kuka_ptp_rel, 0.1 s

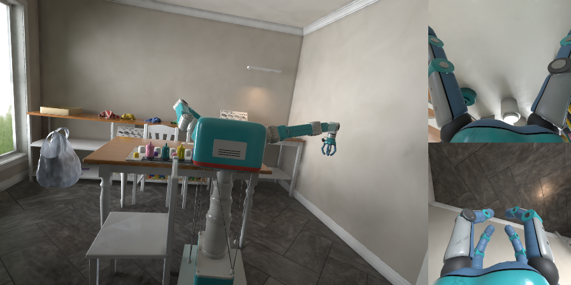R joints 67 98 -77 35 110 -93 -28, 306 -802 193, -1 1 -100, 95 -32 -1, 31, tips 0 -22 123, 22 0 123, 0 22 123, -22 0 123. L joints 106 43 -111 95 -72 59 -88, 481 146 65, 0 0 -100, -88 -48 0, 126, tips 0 104 100, 102 0 103, 0 -102 103, -104 0 100. Torso joints 357. Base. Camera -1401 133 509, 98 -3 -19, -1 -99 12

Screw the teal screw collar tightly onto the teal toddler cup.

L: PTP_REL {A1 -1.07, A2 -0.39, A3 -0.06, A4 -1.59, A5 -0.17, A6 -0.18, A7 -1.15}
